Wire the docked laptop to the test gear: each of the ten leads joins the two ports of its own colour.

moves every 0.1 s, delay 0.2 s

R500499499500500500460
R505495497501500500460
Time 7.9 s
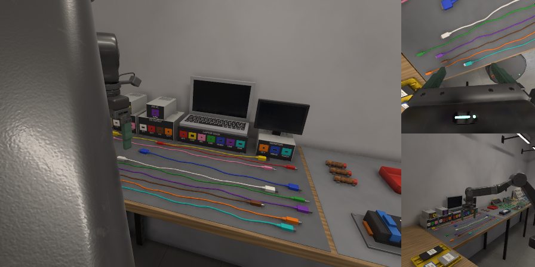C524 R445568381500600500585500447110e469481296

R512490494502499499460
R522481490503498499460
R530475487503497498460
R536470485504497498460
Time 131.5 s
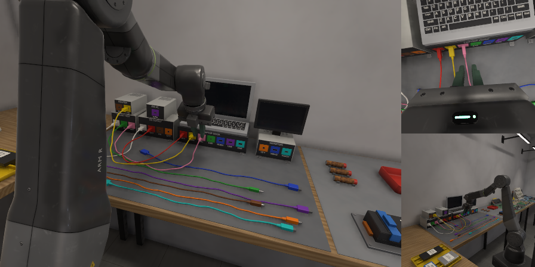C524 R506578420516590541593500463017e465485320

R516500479499518500500
R516500478499518500500
R516500478500518500500
R516500478500518500500
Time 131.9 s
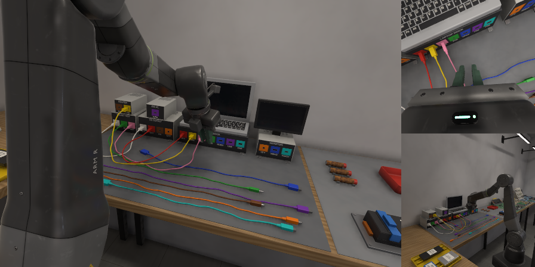C524 R513578412525590535581500442017e465484317

R516500479500518499500
R516501479500518499500
R516500478500518500500
R516500478500518500500
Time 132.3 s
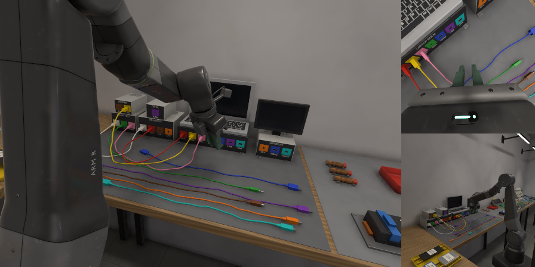C524 R521579402535590526560500420017e465483314

R516500478500518500500
R516500478500518500500
R516500479500518500500
R516501479499518500500
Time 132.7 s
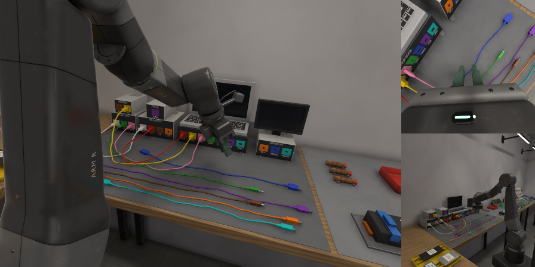C524 R528579394540590517539500408017e466483313

R516501479499518500500
R516501479500518500500
R516502478500518499500
R515503479500517499500
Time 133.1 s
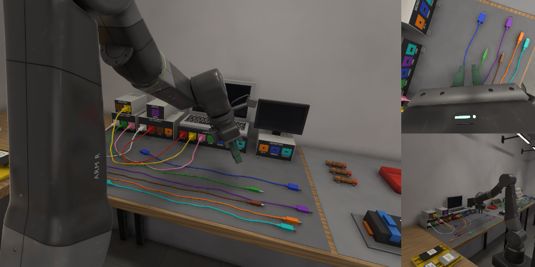C524 R536580384543590504508500400017e468483313

R514504481500517500500
R513505482500515500500
R510504486500511500500
R506503491500508500500
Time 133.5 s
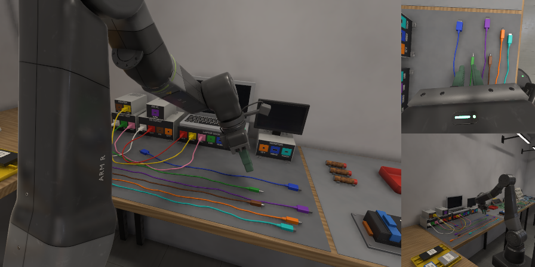C524 R543582376543590493483500401017e471484315

R502501496
R500500498
hold
hold
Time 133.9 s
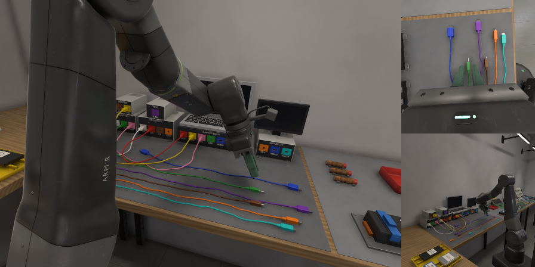C524 R544582373542590490476500403017e472484316

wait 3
R499500500
hold
hold
R500499500
hold
R500504499500501500500
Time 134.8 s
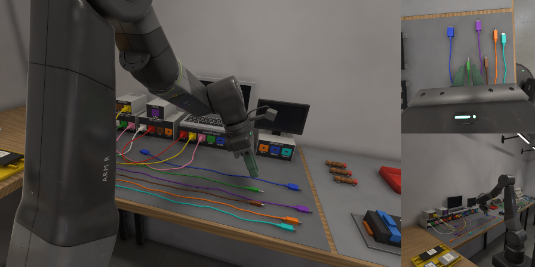C524 R544583373542590490476500403017e472484316

R501513499500503500500
R502521499500503500500
R503525499500502500500
R503523499
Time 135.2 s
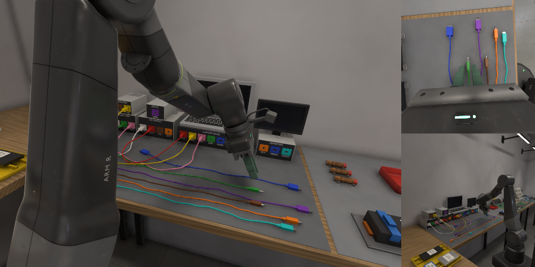C524 R545586374542590489474500404017e474485319

R501518499
R500510499
hold
R499500499
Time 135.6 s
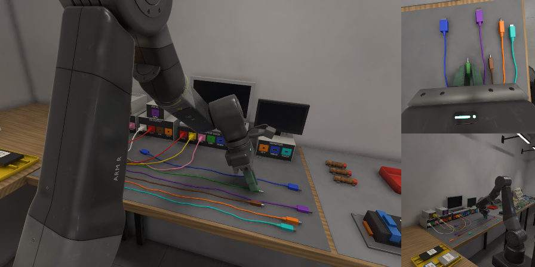C524 R546595373542590488473500404017e476487323

R499500499500501500483
hold
R500499499500500500500
hold
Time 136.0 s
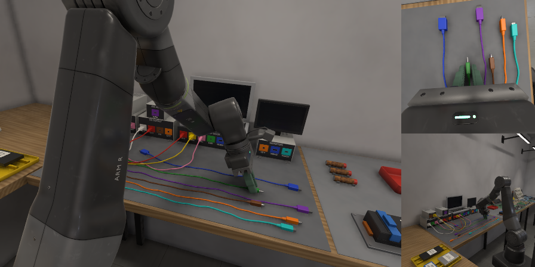C524 R546596373542590488472500404017e477487323

hold
hold
R499489500500497500500
R499478500500492500500
R497470502500488500500
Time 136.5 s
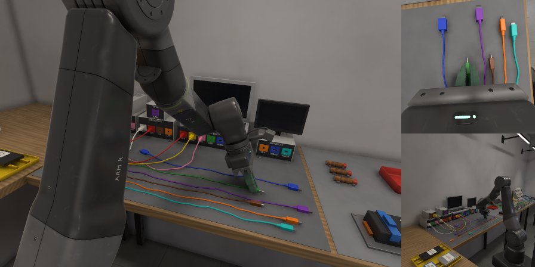C524 R546596373542590488473500404009e476487322

R495469506500485500500
R490478514500482500500
R487489519500481500500
R485495522500482500500
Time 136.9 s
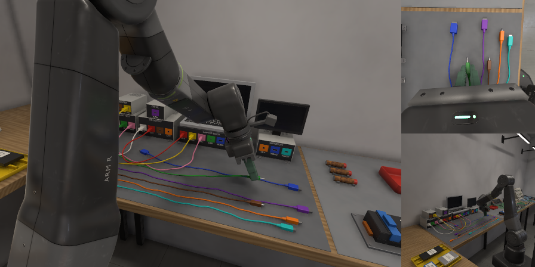C524 R545585375543590495489500401009e473484316

R483497523501482500500
R483498523501481500500
R483498523500481500500
R484498523500481500500
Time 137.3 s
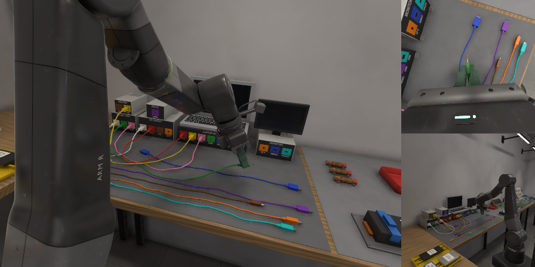C524 R537582385543590509520500402009e469483314

R484499523500481500500
R484498523500482500500
R483498523501482500500
R483498522501481501500
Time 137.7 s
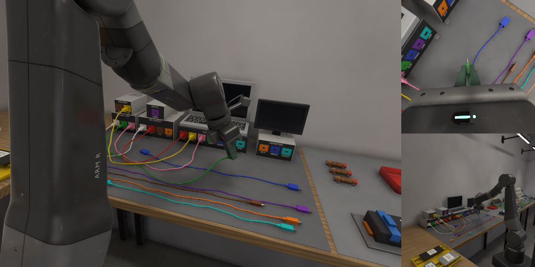C524 R530581395539590520548499412009e467483315

R484498523500481501500
R484498523500481500500
R484498523500481500500
R483497523500482500500
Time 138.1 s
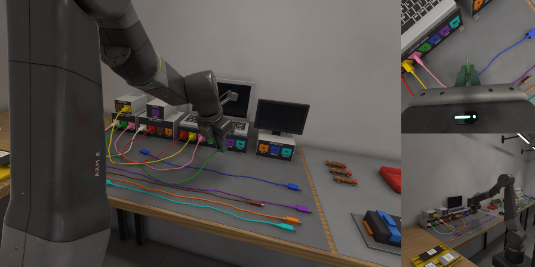C524 R522581406531590530571500429009e467484317

R484498523500482500500
R486502523501481500500
R490508523501482501500
R497516522500484500500
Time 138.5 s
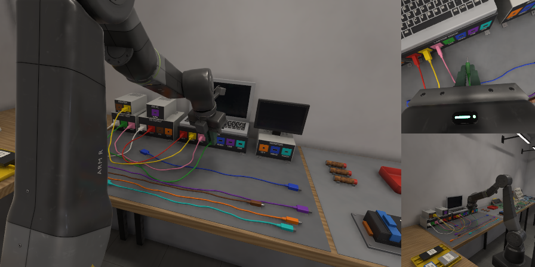C524 R515580416521590537588499452009e467485321

R503520521500487500500
R505514518500493500500
R505505514
R502500508501499500500
